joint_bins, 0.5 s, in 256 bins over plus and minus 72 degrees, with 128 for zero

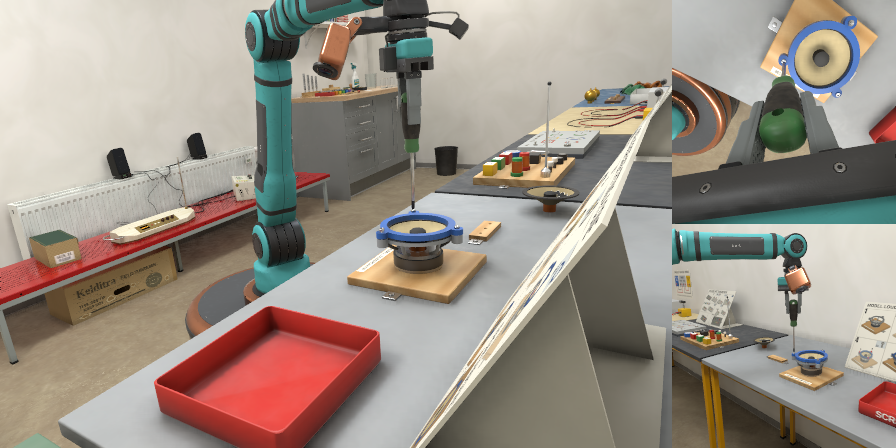R joints 5 8 82 0 90 110, 733 -59 261, 0 0 -100, 91 -42 0, 32. Camera 1368 -647 346, -80 53 -30, 57 82 -8

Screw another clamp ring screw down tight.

128 128 128 128 128 24 52
